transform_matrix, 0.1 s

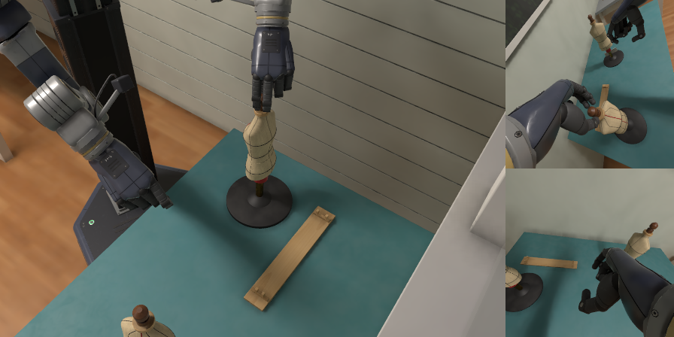R 491 -57 272, -4 42 -91, 100 9 0, 30, tips 16 16 107, 16 78 108, 6 44 74, -10 40 66, -22 40 59. L 432 193 340, 0 0 -100, -85 53 0, 26, tips 15 -26 124, 24 -67 125, 6 -67 125, -10 -41 65, -22 -39 60. Base. Camera 1048 -194 989, -55 33 -77, 51 86 1
right matrix: -0.080 0.996 -0.036 0.491 0.903 0.088 0.420 -0.057 0.422 0.001 -0.907 0.272; gripper: 0.030; thumb: 0.016 0.016 0.107; index: 0.016 0.078 0.108; middle: 0.006 0.044 0.074; ring: -0.010 0.040 0.066; little: -0.022 0.040 0.059
left matrix: -0.526 -0.851 -0.002 0.432 -0.851 0.526 0.001 0.193 0.000 0.002 -1.000 0.340; gripper: 0.026; thumb: 0.015 -0.026 0.124; index: 0.024 -0.067 0.125; middle: 0.006 -0.067 0.125; ring: -0.010 -0.041 0.065; little: -0.022 -0.039 0.060
base: 0.000 0.000 0.000

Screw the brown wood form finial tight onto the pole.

right thumb: 0.015 0.016 0.107; little: -0.021 0.039 0.058
left matrix: -0.206 -0.979 -0.004 0.432 -0.979 0.206 -0.001 0.193 0.002 0.003 -1.000 0.340; middle: 0.006 -0.068 0.125; ring: -0.010 -0.041 0.066; little: -0.021 -0.039 0.059
